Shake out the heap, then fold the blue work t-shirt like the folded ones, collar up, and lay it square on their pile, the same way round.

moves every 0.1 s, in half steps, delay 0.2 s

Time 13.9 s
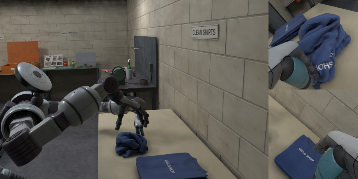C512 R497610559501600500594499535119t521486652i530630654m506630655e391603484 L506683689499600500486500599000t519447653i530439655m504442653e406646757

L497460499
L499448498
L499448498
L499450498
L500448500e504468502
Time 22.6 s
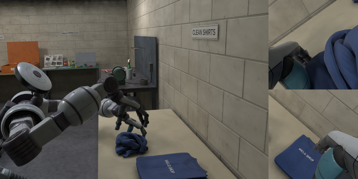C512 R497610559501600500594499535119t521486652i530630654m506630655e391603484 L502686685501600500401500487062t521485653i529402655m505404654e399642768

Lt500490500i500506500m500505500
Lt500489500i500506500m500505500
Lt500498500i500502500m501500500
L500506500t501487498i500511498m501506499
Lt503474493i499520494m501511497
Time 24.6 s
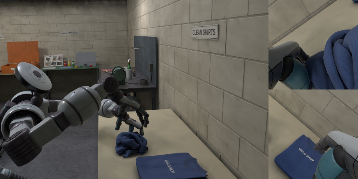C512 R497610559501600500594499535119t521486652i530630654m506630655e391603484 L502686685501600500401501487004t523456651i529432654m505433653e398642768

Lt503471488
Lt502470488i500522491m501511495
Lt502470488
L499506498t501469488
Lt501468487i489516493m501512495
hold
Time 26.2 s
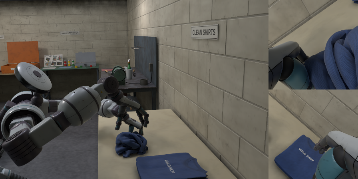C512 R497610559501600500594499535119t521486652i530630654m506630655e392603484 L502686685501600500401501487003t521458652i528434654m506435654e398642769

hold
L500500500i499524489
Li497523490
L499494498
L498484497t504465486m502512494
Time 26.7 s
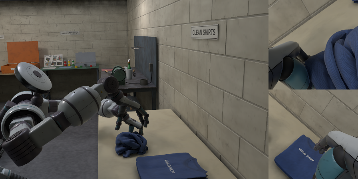C512 R497610559501600500594499535119t521486652i530630654m506630655e391603484 L502686685501600500401501487003t521458652i530434655m505435654e399642768

L496470498501500497500i500524489
L495458496m502512494
L493446497501500497500
L492434496501500497500i498524489e504464502
L491426494501500494500e503458505
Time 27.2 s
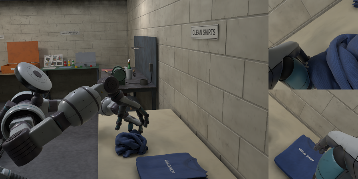C512 R497610559501600500594499535119t521486652i530630654m506630655e391603484 L501678684502600500401502487003t522458653i532434655m507435655e399639769

L490422492501500494500e504458502
L488420493501500494500e502462503
L488418493e504460499
L488420493501500494500t505464485e503460501
L488420493501502490500e499464503
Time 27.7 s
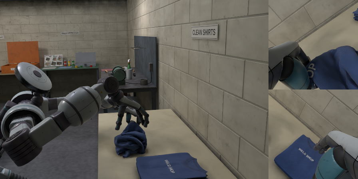C512 R497610559501600500594499535119t521486652i530630654m506630655e391603484 L498658683507600501401507487003t521458653i529434655m507435655e400629770

L487418492500506486500e494466509
L484420491501506483500e492470510
L486420493501506483500e491470511
L486422490501508483500i500525488e489470512
L486420490501508483500
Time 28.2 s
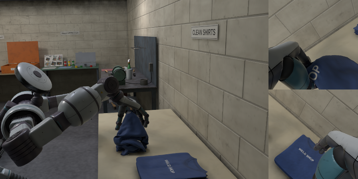C512 R497610559501600500594499535119t521486652i530630654m506630655e391603484 L496638681519598501402519490003t521457653i529433655m507435655e398620772

L483422489501508483500
L484420491501506483500m500513493
L484420491501506483500e493472504
L485424488501506483500e492468506
L485424488501508483500e490468507
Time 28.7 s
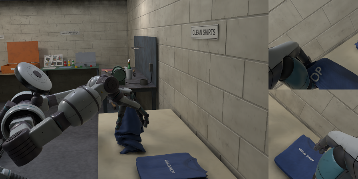C512 R497610559501600500594499535119t521486652i530630654m506630655e391603484 L492616678535594501406535497003t521457653i530433655m505435655e396613773

L485428488500508486500e492472506
L487438492501506487500
L487448492499504488500
L491458494499504491500
L494466494500504493500
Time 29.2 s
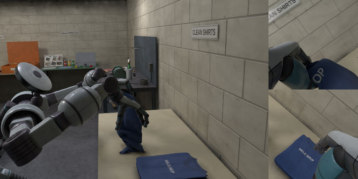C512 R497610559501600500594499535119t521486652i530630654m506630655e391603484 L490601676546589499411546502003t521457653i530433655m505435655e395607774

L495476496501502494500
L496486498499502496500
L499494498
hold
hold
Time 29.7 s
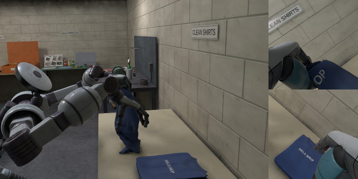C512 R497610559501600500594499535119t521486652i530630654m506630655e391603484 L489595675549587498413549504003t521457653i530433655m505435655e394605774

hold
hold
hold
hold
hold
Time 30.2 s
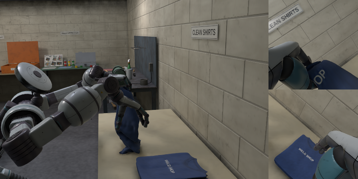C512 R497610559501600500594499535119t521486652i530630654m506630655e391603484 L489595675549587498413549504003t521457653i530433655m505435655e394605774

hold
R500496500 L498494501
R499488498e497484499 L497486499e507508493
R497476499e494472499 L497476499e511512488
R497468499e492458498 L499468498e512506485
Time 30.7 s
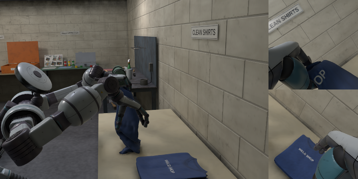C512 R497610559501600500594499535119t521486652i530630654m506630655e391602484 L489594675549587498413549504003t521457653i530433655m505435655e395606774

R498464501e490450499 L498462501e509496484
R500454500e490442499 L500454500e509490482
R498448501e488434501 L499448498e509484482
R500448500e488436501 L500448500e506478484
R500456500e490444499 L498454501501498497500e504478488
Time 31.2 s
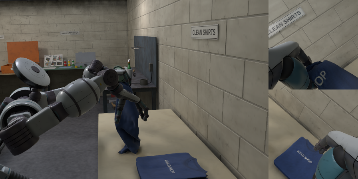C512 R497597559501600500594499535119t521486652i530630654m506630655e389588484 L488582674549587498413549504003t521457653i530433655m505435655e397605770

R500458500502500499500e492450498 L500458500e502476489
R500454500e490446499 L500456500e502472489
R499458498e493450500 L500458500e499472491
R499456498e493446500 L498456501e501470490
R500454500e493442500 L500452500e501466490
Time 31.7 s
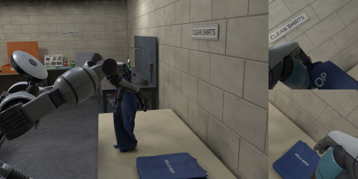C512 R497587559501600501594499535119t521486652i530630654m506630655e387574484 L488572674550586499414550503003t521457653i530433655m505435655e398598767

R500450500e492438503 L499448498e501464490
R498458501e494448502 L499458498e499468491
R500460500e493452500 L499460498e499470491
R500458500e493450500 L500458500e497468492
R500452500e493444500 L498450501e499464491
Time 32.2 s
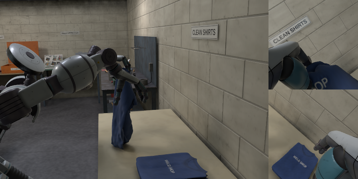C512 R497575559501600501594499535119t521486652i530630654m506630655e385560485 L488559674550586499414550503003t521457653i530433655m505435655e398590764

R499452498499500498500e491444501 L498450501e496462491
R497454499e491444501 L497454499e494464492
R497454499e491442501 L497454499e494464492
R500452500502500499500e491440501 L499454498e494462492
R500454500e491442501 L499454498e493460493
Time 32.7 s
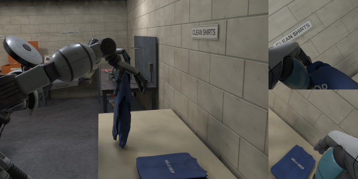C512 R496563559502600500594498535119t521486652i530630654m506630655e383545485 L488547674551586499414551503003t521457653i530433655m505435655e397581762

R498456501e491442501 L499454498e492462491
R497452499e488436501 L498450501e489460491
R499448498e487430502 L498448501502500499500e488456489
R499450498e487430502 L497450499e486458490
R497452499e487430502 L496452498e485458488
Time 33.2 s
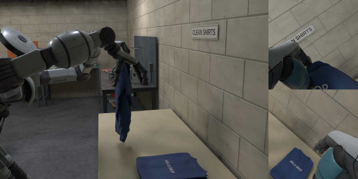C512 R496552559502600501594498535119t521486652i530630654m506630655e381529486 L488536674551586499414551503003t521457653i530433655m505435655e395570760

R497456499e485430503 L499454498e481458489
R500456500e484426506 L500454500e478458488
R500458500e484426506 L498456501e477462487
R500458500e486426507 L499460503e474466483
R501464502e485426510 L503466501e471470481
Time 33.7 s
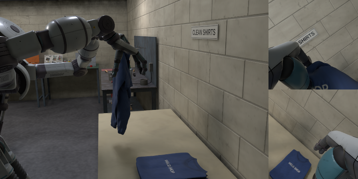C512 R496539559502600501594498535119t521486652i530630654m506630655e377510487 L487523674551586499414551504003t521457653i530433655m505435655e390559756

R503476501e486430512 L503476501498500501500e466472482
R504488502500500500500e493448512 L506490501e473488482
R506500501498500501500 L507502503e487506484
R507510503 L508514502499500503500e501520487
R506508501 L507506503
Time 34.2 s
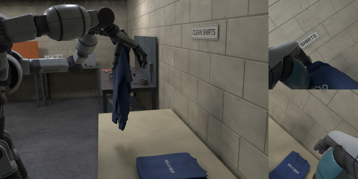C512 R496536559501600500594499535119t521486652i530630654m506630655e375494490 L488521674550587499413550503003t521457653i530433655m505435655e384555751

R502494499502500499500
hold
hold
hold
hold
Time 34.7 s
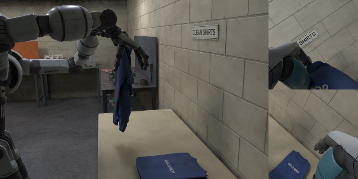C512 R497536559501600500594499535119t521486652i530630654m506630655e376495490 L489521675549587498413549503003t521457653i530433655m505435655e384556751

hold
hold
hold
R497496499
hold
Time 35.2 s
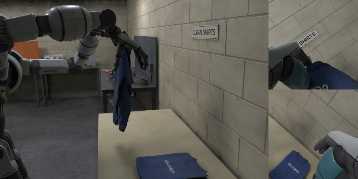C512 R497536559501600500594499535119t521486652i530630654m506630655e376495490 L489521675549587499413549503003t521457653i530433655m505435655e384556751

hold
hold
hold
hold
hold
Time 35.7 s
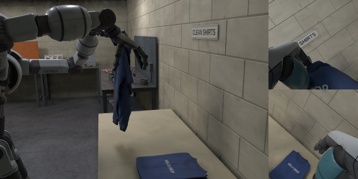C512 R497536559501600500594499535119t521486652i530630654m506630655e376495490 L489521675549587499413549503003t521457653i530433655m505435655e384556751

hold
hold
hold
hold
hold
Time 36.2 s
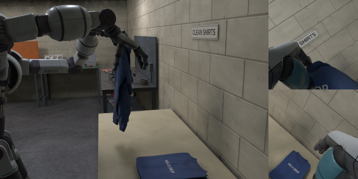C512 R497536559501600500594499535119t521486652i530630654m506630655e376495490 L489521675550587499413550503003t521457653i530433655m505435655e384556751

hold
hold
hold
hold
hold
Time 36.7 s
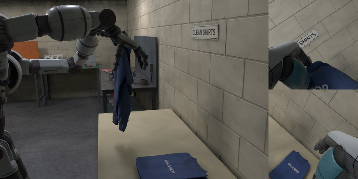C512 R497536559501600500594499535119t521486652i530630654m506630655e376495490 L489521675550587499413550503003t521457653i530433655m505435655e384556751

hold
hold
hold
hold
hold
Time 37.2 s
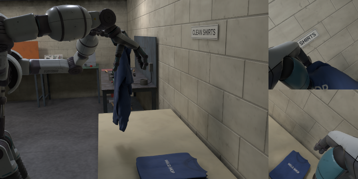C512 R497536559501600500594499535119t521486652i530630654m506630655e376495490 L489521675550587499413550503003t521457653i530433655m505435655e384556751

hold
hold
hold
hold
hold
hold
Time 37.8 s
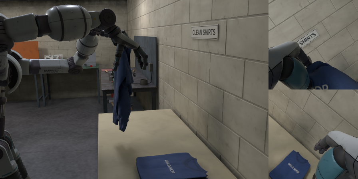C512 R497536559501600500594499535119t521486652i530630654m506630655e376495490 L489520675550587499413550503003t521457653i530433655m505435655e384556751

R498500501t500502501i500498501m500498500 L504498499
R498502501t500505501i500494501m500494500 L512498499
R499506503t500509501i500491501m500491500 L520500501
R499508503t500510501i500490500m500489500 L526500502499500498500
R498510504t500511500i500490500m500489500 L534500504
R496510505500498500500t500511500i500490500m500489500 L541500504
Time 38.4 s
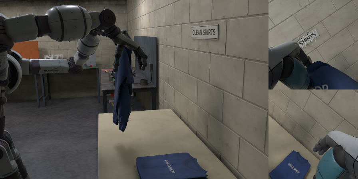C512 R497537560501600500594499535105t522495653i530620655m506621654e376495490 L492521675550587498413550503003t521457653i530433655m505435655e385556749

R496512508t500511500i500490500m500489500 L548500504501500497500
R496514508500498500500t500511500i500490500m500489500 L555500504499500496500
R494516509500498500500i500496500m500498500 L564502506498500494500
R493520512t500499500i500501500m500499500 L572502507498500494500
R492522513500498500500t500499500i500499500m500498500 L578504508501500494500
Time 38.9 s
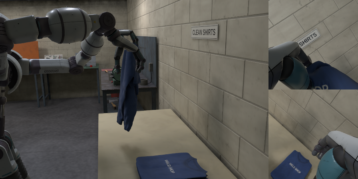C512 R495540562501600500593499536074t522512653i530605655m506607654e376496490 L507521676552586498414552503003t521457653i530433655m505435655e388555744

R492522513500496500500t500503500i500497500m500498500 L578504505500500493500e516486470
R492522513t501519499i500488500m500494500 L577504507500500493500e516488470
R492524513500496500500t500501500i500499500m500498500 L574504506500500493500e517490467
R492526513t500497500i500501500 L574510506498500494500e519492463
R492524513 L573510504498500494500
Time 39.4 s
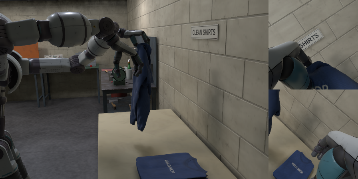C512 R494546565501600500592499539059t522521653i530599655m506602655e376498489 L525522678554584498416554503003t521457653i530433655m505435655e393552736

R492522513501498502500 L571512506500500493500
R492524513500496500500 L570518504
R492524513500496500500 L571534506
R492524513 L573550504
R493524514500498500500 L564564503
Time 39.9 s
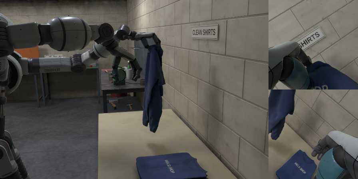C512 R491552568501600499591499541070t522513653i530603655m506603655e376499488 L545528679557582498418557503003t521457653i530433655m505435655e398549724

R493524514500496500500 L552572502
R492524513 L530572502
R492522513502496499500 L511570502500500500500e497534502
R490522514 L494568502e493540514
R490522514500498500500 L486570500499500503500e489546519
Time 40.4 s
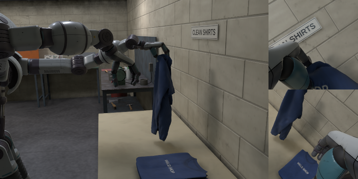C512 R490559572501600500590499544070t522513653i530603655m506603655e377501488 L555546680557582498418557503003t522457653i530433655m505435655e400554717

R490524514501498502500 L481576496e487554521
R493526514501496502500 L479580497501500504500e487556523
R494524513 L474580498501500504500
R492522513500498500500 L471578496499500506500
R490522514500498500500 L465582494499500506500
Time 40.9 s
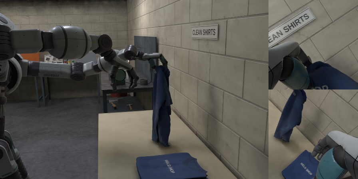C512 R488564575500600500589499545070t522513653i530603655m506603655e378502488 L550563679555584498416555503003t522457653i530433655m505435655e397567723

R490522514500496500500 L463578496501500504500
R492524513 L462580494501500504500
R492526513500496500500 L466580496501500504500e476550521
R492524513 L468580495499500506500e476546521
R492524513500498500500 L468574495499502506500
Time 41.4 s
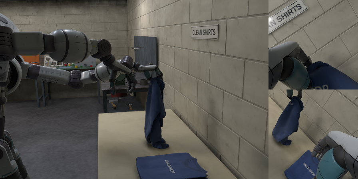C512 R486570578501600500588500548070t522513653i530603655m506603655e379503488 L541584678552586498415552503003t522457653i530433655m505435655e390582728

R492524513500498500500 L466574496500502507500
R492524513500496500500 L465572494500500507500
R492524513 L462572494500500507500
R492524513500498500500 L461574495500500507500
R493524514500498500500 L462572497500500507500e474536515
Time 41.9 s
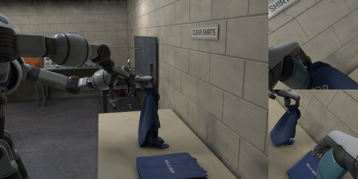C512 R484576582501600500587500550070t522513653i530603655m506603655e381504489 L532603677547588498412547503003t522457653i530433655m505435655e384594732

R493522514500496500500 L460570493500500507500
R492524513 L458570494501500509500
R492524513500496500500 L457570493501500509500
R492524513 L457568493500500507500
R492522513500498500500 L455568494500500507500
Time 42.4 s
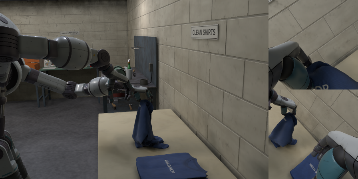C512 R482583585501600500585500552070t522513653i530603655m506603655e383504490 L520623675541591499409541503003t522457653i530433655m505435655e377604735

R492524513500498500500 L453568495500500507500e468532514
R493522514500496500500 L453566495500500507500
R493524514 L452564493500500507500
R492526513500498500500 L451566492500502507500
R492524513500498500500 L450566493500500507500
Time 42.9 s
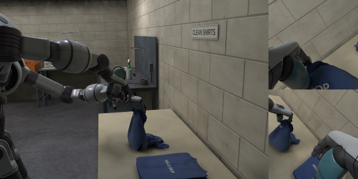C512 R480588589501600500584500554070t522513653i530603655m506603655e385504492 L509638674537593499407537503003t522457653i530434655m505435655e368613737

R492522513500496500500 L450562493500500507500
R493524514 L450564493500500507500e466530511
R492524513500498500500 L448564494e465528512
R492524513500496500500 L445564493501500504500
R492522513 L443562490500500507500
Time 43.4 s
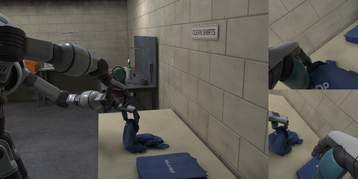C512 R478595592500600499583500556070t522513653i530603655m506603655e387504493 L494656672532595499405532503003t522457653i530434655m505435655e359622740

R492524513 L442558493500500507500
R492524513500498500500 L440556492500500507500
R493524514500496500500 L437550492502500506500
R493522514 L437544492502500506500e463520513
R492522513500498500500 L440536492500502507500
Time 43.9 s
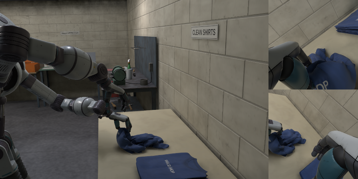C512 R476601595500600500581500558070t522513653i530603655m506603655e390504495 L481669670527596499404527503003t522457653i530434655m505435655e348630741

R493520512500498500500 L440530492500500507500
R495518511 L444524492501500509500
R494518509500498500500 L447522492501500509500
R496514508502498499500 L455516494500500507500
R497512507 L460514493499500506500m502513494
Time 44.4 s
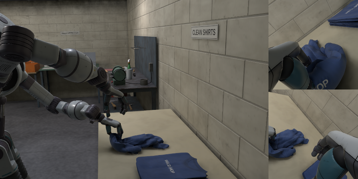C512 R474606598500600499580500560070t522513653i530603655m506603655e393504497 L464677667521598499402521504003t522457653i530434655m505435654e340634744

R496510505500498500500 L468510495501500504500
R496508505 L476506497501500504500
R498506504 L482506498e496496508
L486506497e497496507
R500502500 L492502498e498498504
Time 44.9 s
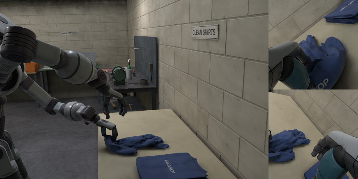C512 R474608600501600500579500561070t522513653i530603655m506603655e394505498 L458679666518598499402518503003t522458653i530434655m507436655e335636745

hold
hold
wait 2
Lt504465485i498524489
Lt502476491i499513494m499503496
Lt500499498i499492499m499486499
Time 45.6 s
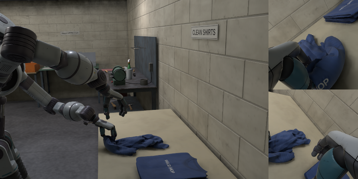C512 R474608600501600500579500561070t522513653i530603655m506603655e394505498 L456679666518598499402518503003t522458653i531434655m507435655e335635746

Lt499516501i498480501m499475501
Lt499520501i499476500m500480500
Lt500521501i500478499m500484500
Lt500509500i500491499m500494499
Lt500504500i500499500m500497500
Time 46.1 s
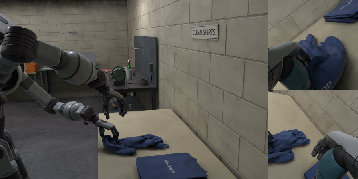C512 R474608600501600500579500561070t522513653i530603655m506603655e394505498 L456679666518598499402518503043t521474653i530410655m506412654e335635746

Lt500499500
L500496500t500501500i500499500m500497500
L500492500501500502500t500504500i500494500m500494500
L501486502t500508500i500490500m500491500
L502478499499500503500t500509500i500490500m500491500
